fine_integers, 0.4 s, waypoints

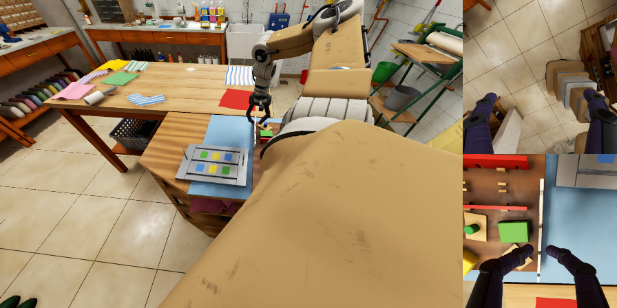R 245 -639 100, 0 0 -100, 92 40 0, 17, tips 0 -17 146, 0 17 147. L 330 335 340, 0 0 -100, 0 -100 0, 126, tips 0 75 146, 0 -74 147. Base. Head -60 50. Camera 54 -68 566, 32 -55 -77, -87 -50 0
24517,-63879,10002,-17170,-26286,12,1746,0,-1746,14598,0,1660,14659,33036,33526,33985,-31413,-15,28,12610,0,7456,14601,0,-7407,14654,0,0,0,-10453,8743

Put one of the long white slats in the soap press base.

24513,-63638,5736,-17169,-26288,14,1782,0,-1735,14620,0,1644,14643,33024,33518,33994,-31424,-15,11,12610,0,7456,14602,0,-7407,14654,11,3,1,-10444,8742
